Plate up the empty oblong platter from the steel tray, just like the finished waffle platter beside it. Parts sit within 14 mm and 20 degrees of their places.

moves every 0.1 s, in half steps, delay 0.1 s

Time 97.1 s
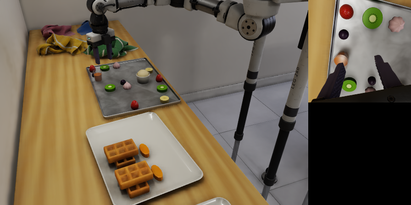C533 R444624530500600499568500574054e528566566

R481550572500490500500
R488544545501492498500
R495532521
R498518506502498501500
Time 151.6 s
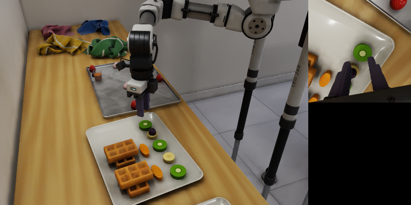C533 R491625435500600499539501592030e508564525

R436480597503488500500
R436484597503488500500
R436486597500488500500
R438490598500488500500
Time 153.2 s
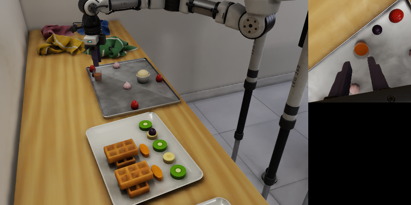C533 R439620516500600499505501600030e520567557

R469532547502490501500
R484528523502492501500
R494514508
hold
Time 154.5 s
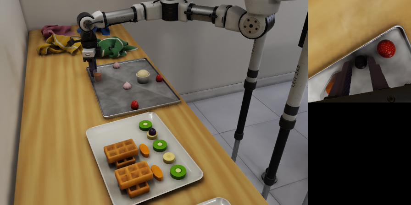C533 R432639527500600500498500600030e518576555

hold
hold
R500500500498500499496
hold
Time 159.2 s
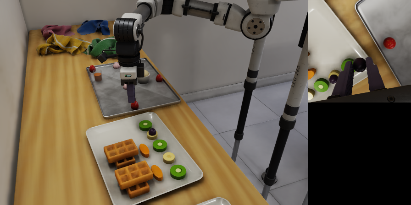C533 R484620441500600500498500600023e509562529

R557516406e487512418
R557518406e491512415
R557518406
R559522407
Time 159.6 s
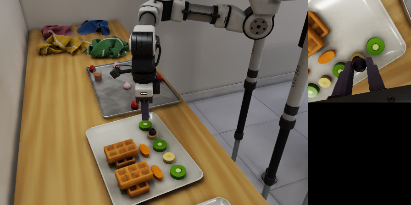C533 R496623422500600500498500600023e506564512

R557524408
R553526415
R546526427
R531524449
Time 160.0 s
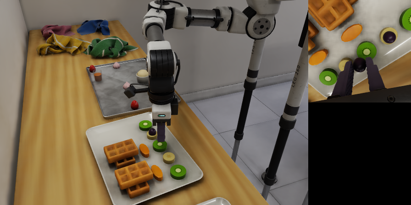C533 R507628403500600500498500600023e506566494

R519518469
R506510487
hold
hold
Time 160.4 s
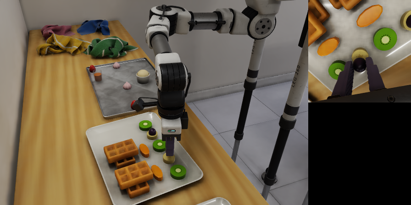C533 R512632395500600500498500600023e508568486

hold
R499514502
R496526502
R496526502
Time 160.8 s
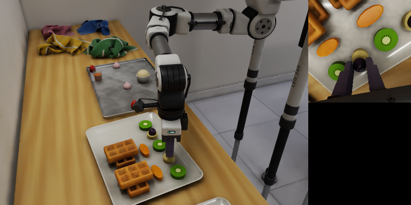C533 R512634396500600500498500600023e508569486

R497514500500500500507
R500506500
hold
hold
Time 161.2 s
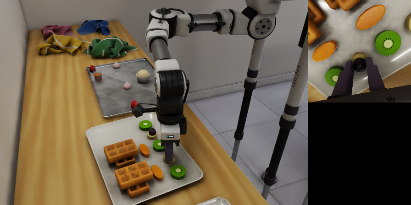C533 R511637396500600500498500600029e508571486

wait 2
R500488500
R500474503
R498456520500498500500
R495446545500496500500
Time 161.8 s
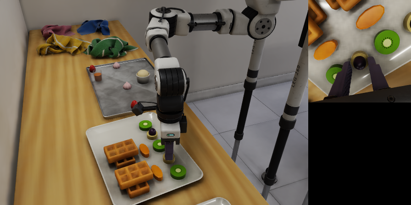C533 R511634396500600500498500600030e508569486

R494450574500494500500
R495462594500492500506
R494474606501492498500
R491482609501492498500e500492608
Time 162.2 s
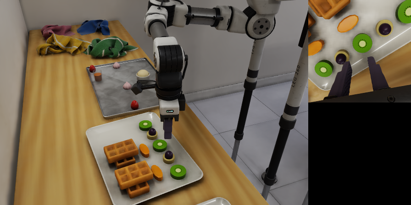C533 R511625410499600500494500600030e506564500

R490488611500490500500e506500609
R493492610500490500500
R493494610501492498500
R493498610501492498500
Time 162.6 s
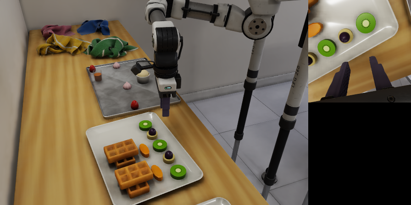C533 R509622432499600499487500599036e507563523

R493500610501492498500
R493502610501490498500
R493504610500490500500
R493504610500492500500e557512604
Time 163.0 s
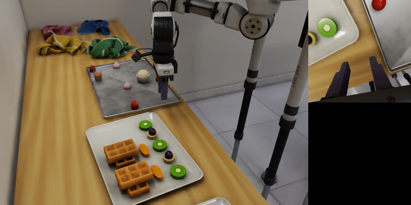C533 R508622455500600500481500598036e515563546

R493506610500492500500e563516598
R491508609503492500500e566514591
R493510610503492500500e572514585
R493512610501492498500e578514580
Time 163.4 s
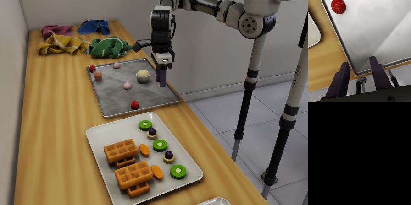C533 R506623480500600500474500597036e532566571

R492514612500490500500e587518578
R493516607500490500500e586516568
R494518599502492501500e580516557
R493520586503492500500e564516541
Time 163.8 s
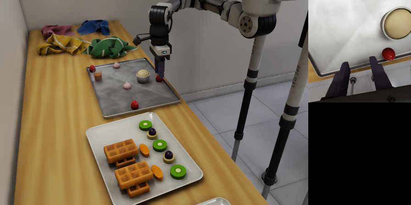C533 R505626503500600499468501595036e549570585

R496520561501492498500
R497520535
hold
R500504503
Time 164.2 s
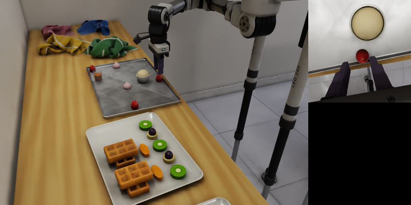C533 R505630514501600499464501593036e556572588

hold
R500500500
R500502500
R500512500
R502524501
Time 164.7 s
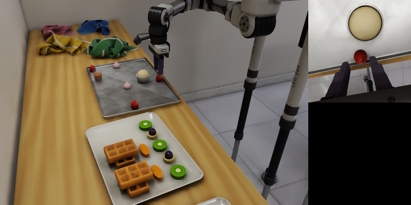C533 R505630514501600500464500593036e556573589

R502538501
R502546501
R501538498
R500522500
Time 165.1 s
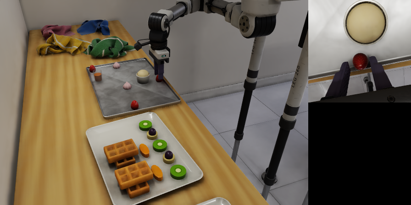C533 R505639514501600500464501593036e556577589

R500508500
hold
hold
R500500500502498501495
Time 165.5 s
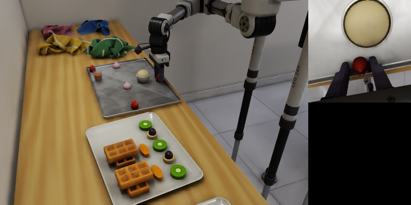C533 R505640514501600500464500593036e556577589

hold
R500500500500500500500
hold
hold
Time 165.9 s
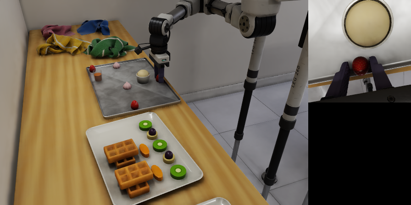C533 R505640514500600500464500593032e556577589

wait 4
R500500500500500500497
R500500500500500500497
R500500500500500500497
R500500500500500500497
hold
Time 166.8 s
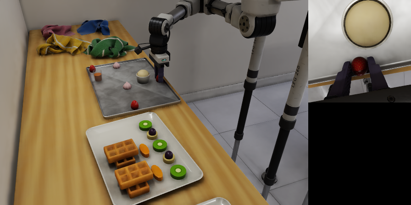C533 R505640514500600500464500593029e556577589

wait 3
R500488497
R501478488
R504468463
R508464437
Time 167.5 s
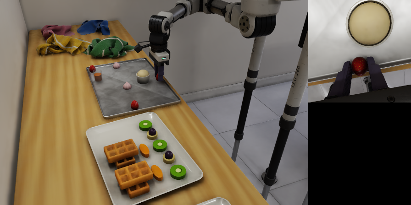C533 R505637513500600500464500593029e556576588

R510466414
R510472399
R511476390e412492433
R511480390
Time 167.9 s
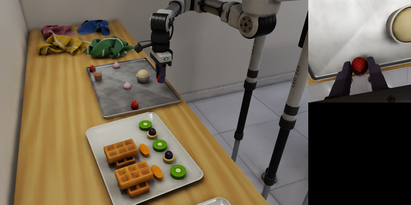C533 R507630492500600500464500593029e538572577

R511484390
R511486390499500502500
R512488389
R512488389
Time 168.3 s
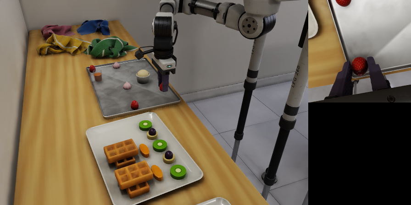C533 R509627472500600500464500593029e525570564

R511490390
R511492390
R513494392e458500397
R511494390
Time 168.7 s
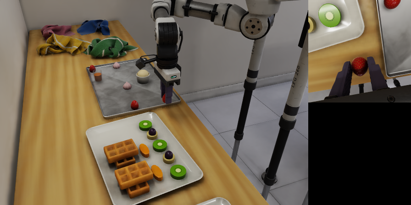C533 R511625449500600500464499593029e512567542

R511496390
R512498389
R512498389
R511500390
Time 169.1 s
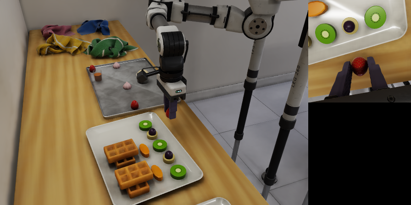C533 R514625426500600501464500593029e506567519

R511504390
R511506390
R511510390
R512514393
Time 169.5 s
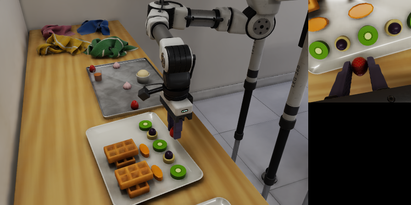C533 R516625403500600500464500593029e506567496

R511520405
R509526418
R505528445
R502526472
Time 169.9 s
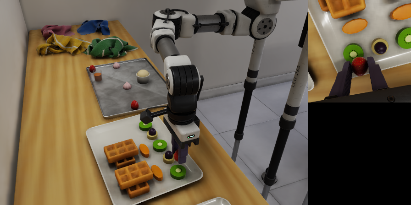C533 R518630384500600500464500593029e511569476

R499516492
Re499514502
hold
hold
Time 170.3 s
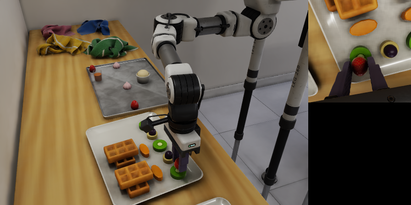C533 R518632382500600500464500593029e512572473

hold
R497512500
R496524499
R497524500
R499514502500500500508
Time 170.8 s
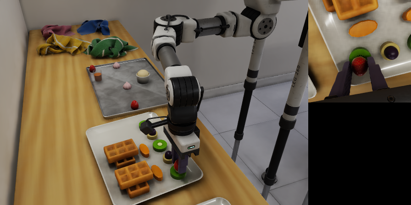C533 R518635382500600500464500593029e512573473

hold
hold
hold
hold
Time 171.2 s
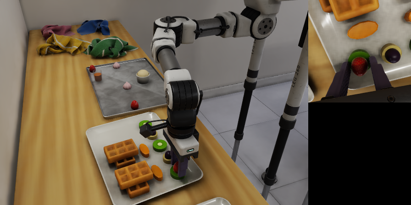C533 R517637383500600500464500593037e512574473

hold
R501488498
R500472500
R494448508
R485432524
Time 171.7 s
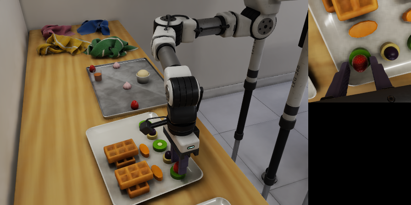C533 R518633383500600500464500593037e512573473

R469436551
R453452580
R442468596
R442476599
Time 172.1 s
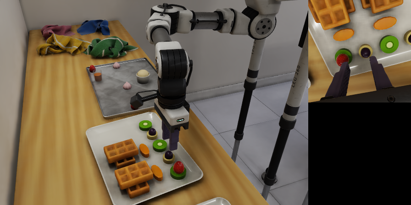C533 R510621395499600500464500593037e509567483

R442482599
R441488600
R440490599501500498500
R441492600
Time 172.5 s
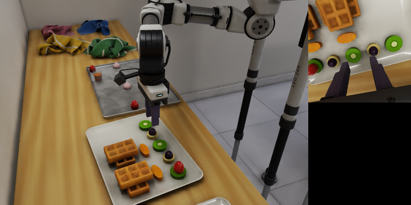C533 R498618416499600500464500593037e506564504

R441494600
R441496600e509506585
R441496600e513508582
R441498600
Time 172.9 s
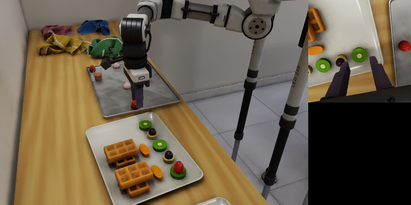C533 R486617436500600500464500593037e507564522

R441500600
R441500600
R441502600
R441502600
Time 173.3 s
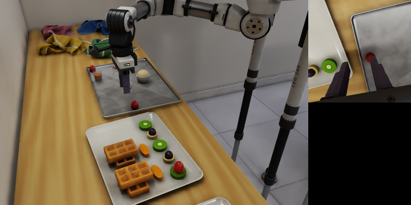C533 R474616457500600500464500593037e511565538

R441504600
R441504600
R441506600
R441508600
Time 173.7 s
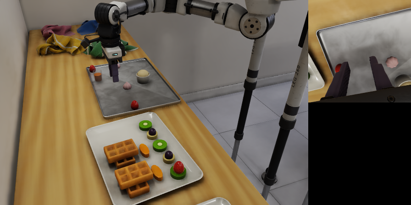C533 R462617478500600500464500593037e516566549

R441508600e517512532
R441508598e513514524
R442510599
R441512600
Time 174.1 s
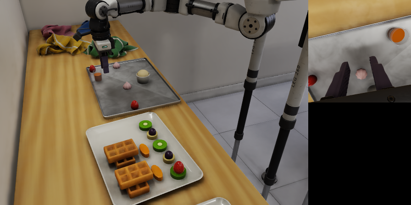C533 R450619498500600499464501593037e520568556

R441514600
R442516599
R444520597
R445524596
